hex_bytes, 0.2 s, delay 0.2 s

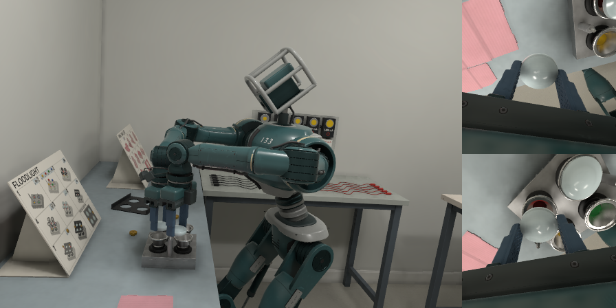R -176 450 1067, 1 100 -1, 42 0 91, 52. L -109 403 936, 0 100 1, 39 -1 92, 51. Base. Camera 574, 2 20 98, 100 -9 0

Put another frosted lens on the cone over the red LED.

82281285C8008008009F1800800800800800800A08800800800
